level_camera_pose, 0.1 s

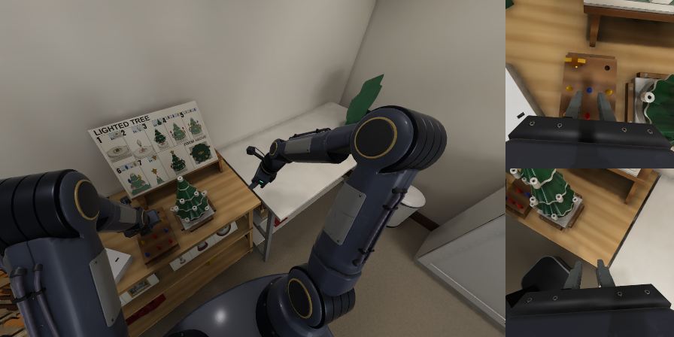R 1 559 462, -43 89 14, 32 0 95, 28. L -423 675 338, -27 89 36, 81 0 59, 29. Base. Camera 740, 0 71 70, 100 0 0
R500640365457589514532500595028 L394669335473589536581500559029 B500500500

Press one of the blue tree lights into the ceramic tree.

hold
